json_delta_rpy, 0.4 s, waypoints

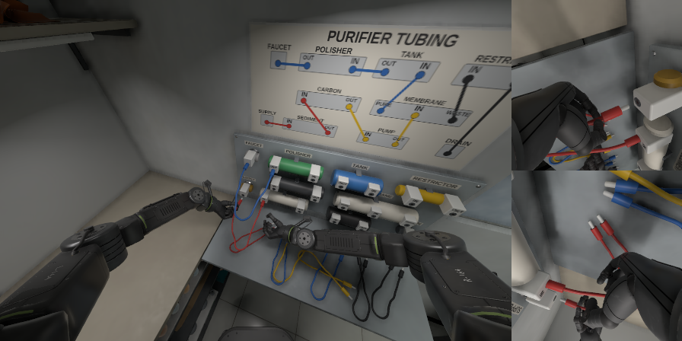R 512 -37 117, 68 72 15, -3 23 -97, 15, tips 14 20 91, 14 58 92, 5 37 60, -9 34 52, -18 34 47. L 565 70 118, 14 -98 -11, -4 -12 99, 0, tips 15 -32 90, 16 -46 92, 6 -38 53, -8 -36 47, -18 -35 43. Base. Head 0 44. Camera 137 0 746, 72 0 -69, 0 -100 0

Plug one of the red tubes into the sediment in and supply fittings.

{"right": {"position": {"x": -92.4, "y": -76.0, "z": 59.7}, "rotation": {"roll": -16.4, "pitch": -1.0, "yaw": 24.6}, "thumb": {"thumb_x": 0.0, "thumb_y": -0.2, "thumb_z": -0.1}, "index": {"index_x": -0.2, "index_y": -0.2, "index_z": -0.5}, "middle": {"middle_x": 0.0, "middle_y": -0.1, "middle_z": 1.5}, "ring": {"ring_x": 0.0, "ring_y": 0.1, "ring_z": 2.9}, "little": {"little_x": 0.0, "little_y": 0.0, "little_z": 1.0}}, "left": {"position": {"x": 1.8, "y": 0.1, "z": -0.7}, "rotation": {"roll": 0.1, "pitch": 0.0, "yaw": 0.1}, "thumb": {"thumb_x": 5.2, "thumb_y": -27.0, "thumb_z": -24.2}, "index": {"index_x": 7.2, "index_y": 28.1, "index_z": -27.4}, "middle": {"middle_x": 0.0, "middle_y": 0.0, "middle_z": -0.1}, "ring": {"ring_x": -0.1, "ring_y": 0.2, "ring_z": 0.2}, "little": {"little_x": 0.4, "little_y": 0.3, "little_z": 0.2}}, "base": {"forward": -0.3, "left": 0.1, "turn_left": 0.0}, "head": {"pan": -0.1, "tilt": 0.0}}
